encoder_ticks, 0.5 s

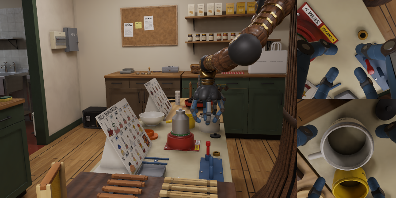R joints 80 50 -127 127 38 -91 39, 400 -209 914, 0 0 -100, 93 35 0, 147, tips 0 -83 179, 83 0 179, 0 84 179, -83 0 179. L joints 65 63 -125 130 46 -84 84, 409 190 954, 1 0 -100, -99 -15 -1, 55, tips 0 38 179, 37 0 179, 0 -37 179, -37 0 179. Torso joints 553. Base. Camera 382 1612 1337, 22 -96 -19, -98 -22 -3
2958,2614,605,3488,2478,1015,2494,147,0,-83,179,83,0,179,0,84,179,-83,0,179,2789,2768,623,3528,2576,1096,3009,55,0,38,179,37,0,179,0,-37,179,-37,0,179,553,0,0,2048

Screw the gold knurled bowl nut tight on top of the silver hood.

2956,2614,607,3488,2479,1013,2495,148,0,-83,179,83,0,179,0,83,179,-83,0,179,2916,2702,504,3491,2458,1129,3166,55,0,37,179,37,0,179,0,-37,179,-38,0,179,552,0,0,2048
